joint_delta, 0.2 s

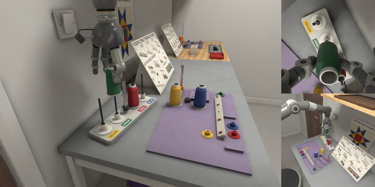R joints 0 59 3 49 -28 83 16, 808 13 202, 3 -2 -100, 80 -61 4, 39, tips 0 -32 176, 30 94 176, 0 30 177, -30 95 176. Torso joints 833. Base. Camera 511 503 404, 33 -83 -44, -94 -35 -4

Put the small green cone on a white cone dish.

R500511502515510466515485t500514496i500500500m500481494r500501499
